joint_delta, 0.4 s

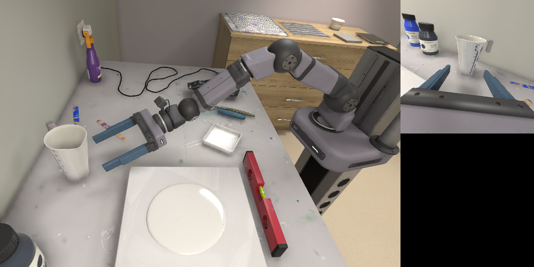R joints 7 57 75 142 31 28, 827 -3 61, 93 21 -28, 22 -97 0, 104. Torso joints 673. Camera 766 502 557, -30 -70 -65, -95 29 12

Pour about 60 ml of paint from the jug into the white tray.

R498513468482484522500
